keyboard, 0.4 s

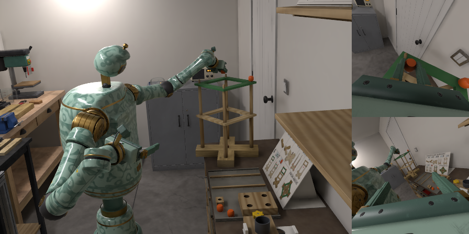R -144 423 1127, 52 7 85, 82 23 -52, 110. L 257 400 2175, 51 50 70, 81 2 -59, 29. Base. Camera 911, -2 30 95, 100 7 0

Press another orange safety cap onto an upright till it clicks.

L> a2 f2 w17 q1 x10
